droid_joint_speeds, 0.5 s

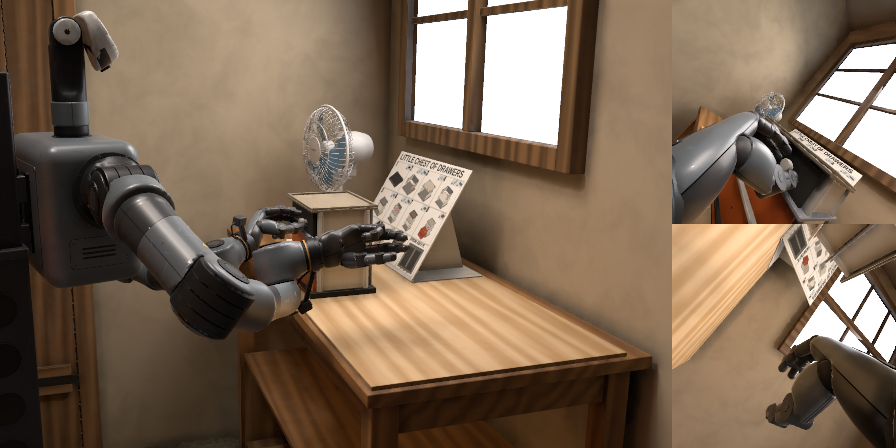R joints -1 73 -33 128 -52 -72 21, 518 -357 935, 52 -85 12, 83 53 15, 50, tips 17 14 124, 27 80 125, 6 80 125, -13 40 67. L joints 28 20 -67 104 -68 -95 160, 523 -9 925, 96 -28 0, -27 -91 -32, 24, tips 17 -27 123, 25 -67 125, 6 -67 125, -13 -40 67. Torso joints 513. Base. Camera -305 -1362 1262, 55 80 -21, 82 -57 1

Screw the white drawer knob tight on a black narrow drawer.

[0.00, 0.00, 0.01, 0.00, 0.00, 0.00, 0.00, 0.48, 0.000, 0.000, 0.000, 0.000, 0.000, 0.000, 0.000, 0.000, 0.000, 0.000, 0.000, 0.000, -0.07, -0.08, 0.08, -0.02, -0.03, 0.07, 0.00, 0.76, 0.000, 0.000, 0.000, 0.000, 0.000, 0.000, 0.000, 0.002, 0.000, 0.000, 0.000, 0.000, -0.002, 0.000, 0.000, 0.000]
